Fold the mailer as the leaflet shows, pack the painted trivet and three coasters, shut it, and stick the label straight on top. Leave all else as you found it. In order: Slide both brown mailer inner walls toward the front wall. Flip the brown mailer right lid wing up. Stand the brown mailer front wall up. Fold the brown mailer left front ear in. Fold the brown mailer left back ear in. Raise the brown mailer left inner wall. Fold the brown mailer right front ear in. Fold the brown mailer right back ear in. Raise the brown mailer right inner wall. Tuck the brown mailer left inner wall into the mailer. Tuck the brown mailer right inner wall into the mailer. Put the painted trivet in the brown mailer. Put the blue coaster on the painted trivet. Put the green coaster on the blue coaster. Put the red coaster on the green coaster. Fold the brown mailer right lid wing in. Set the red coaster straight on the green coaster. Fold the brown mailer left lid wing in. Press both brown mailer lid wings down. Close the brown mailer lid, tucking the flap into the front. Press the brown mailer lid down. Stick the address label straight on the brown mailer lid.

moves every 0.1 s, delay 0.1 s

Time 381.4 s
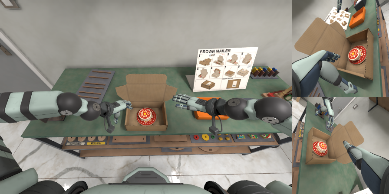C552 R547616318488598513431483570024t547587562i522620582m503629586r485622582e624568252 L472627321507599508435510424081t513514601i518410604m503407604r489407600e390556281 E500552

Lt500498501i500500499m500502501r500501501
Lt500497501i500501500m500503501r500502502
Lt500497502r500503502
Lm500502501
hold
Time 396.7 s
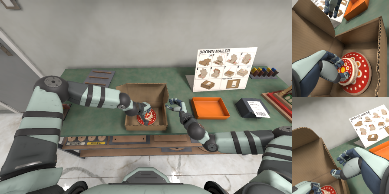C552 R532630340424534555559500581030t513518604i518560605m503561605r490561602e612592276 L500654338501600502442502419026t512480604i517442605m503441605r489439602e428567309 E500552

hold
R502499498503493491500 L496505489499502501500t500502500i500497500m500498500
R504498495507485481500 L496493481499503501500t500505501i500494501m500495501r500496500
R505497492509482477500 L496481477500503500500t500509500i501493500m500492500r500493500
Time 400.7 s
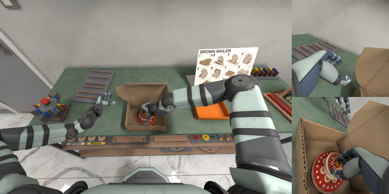C552 R500654336500600500444500583030t513518604i518560605m503561605r490561602e571566306 L451634353577534555558499419049t512491604i517431605m503430605r489430602e382584272 E500552

hold
R502499499 L502500500
R502499498 L503500499
hold
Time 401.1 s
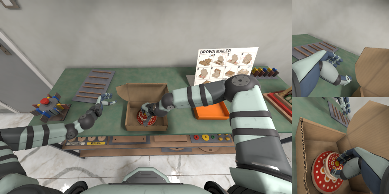C552 R500654336500600500444500583030t513518604i518560605m503561605r490561602e571565306 L451634353576534555558499419049t512491604i517431605m503430605r489430602e382584272 E500552

hold
hold
R501501498
R501504498
R501506499
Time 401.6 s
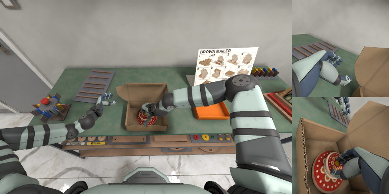C552 R500654336500600500444500583030t513518604i518560605m503561605r490561602e571566306 L451634353576534555558499419049t512491604i517431605m503430605r489430602e382584272 E500552

R501507499
R502510498t500501500
R502512498
R502514498i500502500
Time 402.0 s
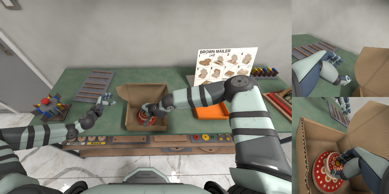C552 R500655337500600501445499583030t513517604i518559605m503560605r490561602e571566307 L451634353576534555558499419049t512491604i517431605m503430605r489430602e382584273 E500552

hold
Rm500502501
hold
Rt501505499i500499500m500500501
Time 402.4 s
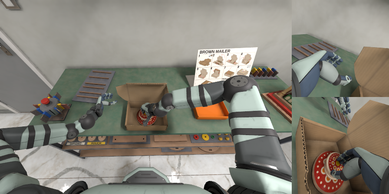C552 R500655337500600500445500583030t512516604i518559605m503559605r490561602e571567307 L451634354576534555558499419049t512491604i517431605m503430605r489430602e383585274 E500552

R503514498t501510499i500497500m500499500 L508497503500501501500t500495500i500503500m500503500r500503500
R503516497t501512498i500496500m500498500 L523493509500505501500t500494500i500505500m500505500r500505500
Rt501513498i500496500 L533491512500508500500t500494500m500505500r500505500
L533491510500508500500t500495500i500505500m500505500r500505500
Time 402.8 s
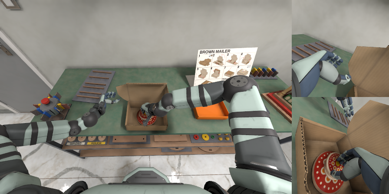C552 R500655338500600500445499583030t512516604i518558605m503558604r490561602e571567308 L458632356579534551555500416041t512487604i517434605m503433605r489433602e384584277 E500552

Rt501512499 L525493501500507500500t500496500i500505500m500505500r500505500
Rt501510499i500497500 L511497488500506500500t500501500i500501500m500501500
Rt501508499i500499500m500501500 L503499480500505500500t501492499i500505499m500502499
Rt501505500m500502500 L501501478500505500500t502482496i500510498m500505499
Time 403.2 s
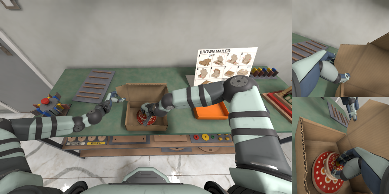C552 R499655338499600500445499583027t512518604i518558605m503557604r490561602e570567307 L466630353583534543546500411034t512484604i517438605m503437605r489438602e386583281 E500552

Rt501503500i500501500 L505501478500504500500t502474493i500514497m500508498r500504499
R504516497 L510502480t501482495r500504499
R504517497t501502501 L517500483500500500500t499512503i501494501m500499501r500502500
Rt501503501m500501501 L524499486500497500500i501492501m500497501
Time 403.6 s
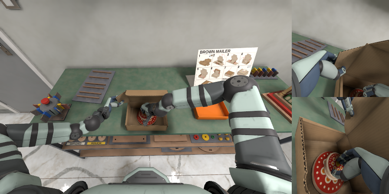C552 R500655338499600500445500583027t512518604i518558604m503558604r490561602e571567307 L468631345585535540543501410005t514462599i517446604m503443604r489440602e385583277 E500552

Rt501506500i500500501 L530498492500494500500i501492502m500496502e519520520
L533498501500491500500i500497501m500498501
L532498508500489500500m500499500
Rt501504500 L530498514500488500500i500505499m500501499
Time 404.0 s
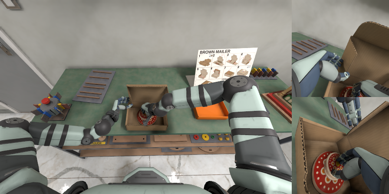C552 R500655338500600500445499583027t512519604i517558605m503559605r490561602e571567308 L478630344580534550553501415033t513481604i518432606m503438606r489439602e392591285 E500552

Rt501503500i500501500 L526499518500487500500i500506499
Rt501502500 L520500520500487500500i500506499m500501500
Rt500501500 L512501514500491500500
Ri500501501m500501501 L501502501500499500500
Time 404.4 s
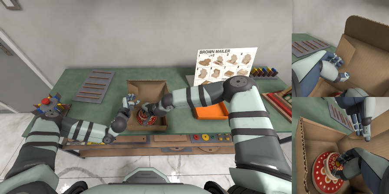C552 R499655338499600500444499583027t512519604i518558605m503559604r490561602e570567308 L487629350570534563567500426029t513482604i517440605m503439605r489439602e409600296 E500552

Rt500502501 L491502488500505500500
Rt500504500i500500501 L483501480500508500500i501499501e468493482
Rm500501500 L478501481500508500500
Rt500503500i500501500 L475501487500506500500
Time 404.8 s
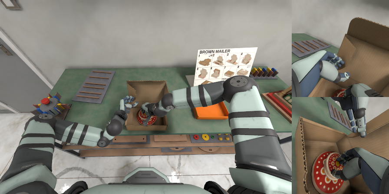C552 R499655338499600501445499583027t512519604i518558605m503559605r490561602e571567308 L482630344574534558561501421029t513482604i518441605m503439605r489439602e405599294 E500552

Rt500502500 L474500493500504500500i500499500
Rt500501500i500502500 L474500497499504500500
Rt500502501m500501501 L479501498
Rt501504500i500499500m500500501 L489501499
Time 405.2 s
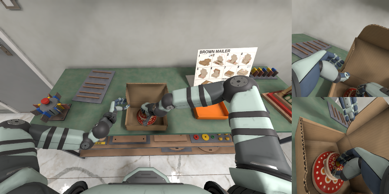C552 R499655338499600500445499583027t512519603i518558604m503559604r490561602e571567308 L471630341577535553556501417029t513482604i518440605m503439605r489439602e391592284 E500552

Rt501508499i500498500m500499500 L498501500500501500500
hold
hold
hold
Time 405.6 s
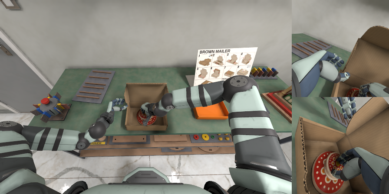C552 R499655338499600500444499583027t512519603i518558604m504559604r490561602e571567308 L470630341578534552555501417029t513482604i518440605m503439605r489439602e388590281 E500552

R506503490500499499500t501506500i500499501m500501501r500501500 L483498492t500503500i500497500m500498500r500497500
R508490482501498500500t500497501i500506501m500508501r500507501 L468496485501500501500t500506500i500494500m500494500r500494500
R508476478502498500500t500482502i500515501m500517501r500514501 L475492488509505506500t500509500i500490500m500491500r500491500
R509466477503498501500t500476501i500521500m500518501r500515500 L491488496517510511500t500511500i500489500m500489500r500489500
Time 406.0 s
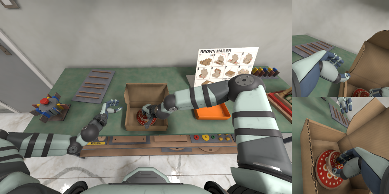C552 R502652332499600501443499582028t513521604i518561605m503562605r490565603e573564305 L461629336578535552555503416036t513485604i518436605m503436605r489435602e383587272 E500552

R515470477503496502500t500481500m500515500r500513499e525485488 L500485503521512514500t500512500i500488500m500489500r500489500
R522477479504494503500e537492483 L502483507522512515500t500512500i500489500m500489500r500489500
R530483482505494504500 L503480509521512516500
R535486483505494504500 L502478509521512516500
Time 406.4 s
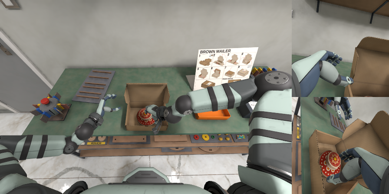C552 R509641324496600506438493578067t513499605i518580605m503580605r490580602e584557300 L461622339579536550536539415063t512498605i518422606m503423606r489422603e381586269 E500552

R538489486504494504500 L502477508521512515500
R541492489505494505500 L502477507521512514500
R546495495508496508500 L502478508521512514500e499492500
R549497500510498510500 L503479507521512514500e500494501
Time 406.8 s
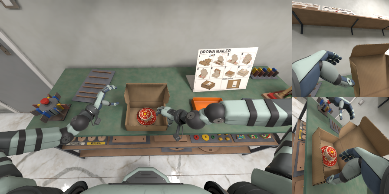C552 R525636319488598513433482572069t513498604i518580605m503580605r490580602e607561283 L461613342579538547510569428069t512502604i518420606m503420605r489420603e380582268 E500552

R548498503511500511500 L502481506521511514500
R543497507512501513500 L501484506520511514500
R530492511512501516500 L500491504513508509500
R517486515511501520500 L499496501505503504500
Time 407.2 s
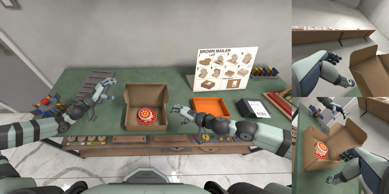C552 R543634322471591529438458567069t513498604i518580605m503580605r490580602e624575252 L462605345579540546484586453069t512502604i518420606m503420605r489420603e379578269 E500552

R506477520510500523500
R500470524509500524500 L500500499
R495466527509501523500
R493465528509501523500
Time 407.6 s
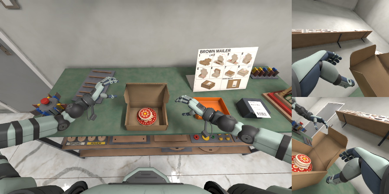C552 R545623331444571542457432559069t513498604i518580605m503580605r490580602e625577248 L462605345579541546482587454069t512502604i518420606m503420605r489420603e380577270 E500552

R493467526510501524500
R495472522509501523500
R497483512506500515500
R498493503503500506500
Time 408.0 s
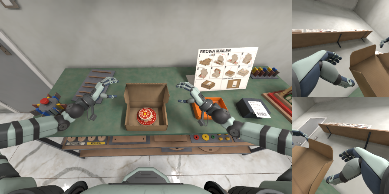C552 R542610342425544549481415549069t513498604i518580605m503580605r490580602e621578261 L462605345579541546482587454069t512502604i518420606m503420605r489420603e380577269 E500552

hold
hold
hold
R500500500
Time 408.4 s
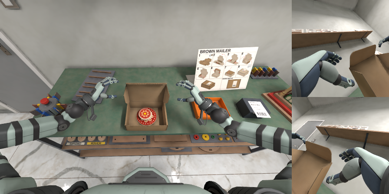C552 R541609342424542550484413547069t513498604i518580605m503580605r490580602e620579264 L462605345579541546482587454069t512502604i518420606m503420605r489420603e380577269 E500552

L499500500
hold
hold
hold
R487501513500499501500 L512509508
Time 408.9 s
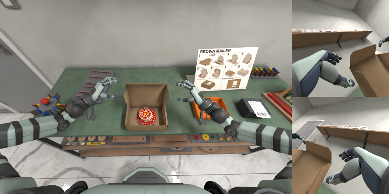C552 R541609342424542550484413547069t513498604i518580605m503580605r490580602e620579264 L462605345579541546482587454069t512502604i518420606m503420605r489420603e380577269 E500552

R474502525e482508534 L524517517
R471503521502496496500e484503529 L528514517501503504500
R477501508503493491500 L524505508503506509500
R480497496504492488500 L520498496504508512500
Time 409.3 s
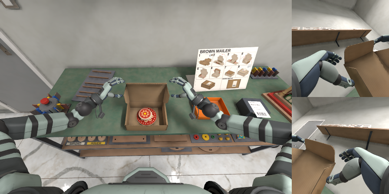C552 R533610349423543548481413546069t513498604i518580605m503580605r490580602e615581273 L470610350578542545479587454069t512502604i518420606m503420605r489420603e386580278 E500552

R483498490504492488500 L516498489504508512500
R487500488506493490500 L511499487507506510500
R491502489509495492500 L506502487510505508500
R495503487511496492500 L503504486511504508500t501499500e498500497
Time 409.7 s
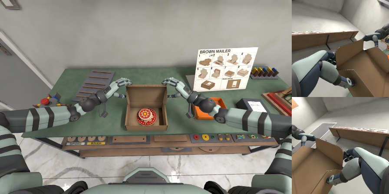C552 R526611347426552543462415537069t512498604i518580605m503580605r490580602e614577276 L476611348575552541461585464069t512502604i518420606m503420605r489420603e387575282 E500552

R498504484512496493500 L502505485511504507500e496502497
R500505483512497495500t500501500 L502506483511504505500t501499500i500502500
R500507483512497497500 L502507482512504503500
R500509483512496498500 L502509482512504502500i500503500
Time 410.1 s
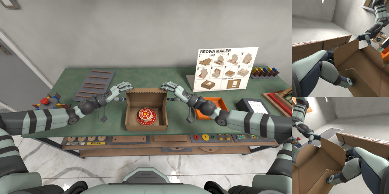C552 R525612341429551548452415520069t512498604i518580605m503580605r490580602e615577274 L477612342573551546451585481070t513501604i517418605m503420605r489420603e386575280 E500552

R500509483512495499500 L501510482512505502500
R500510483512495498500 L501511482512505502500i501504501
R500511483513495497500 L501512482512506502500
R499512483512495497500 L501513483512506503500
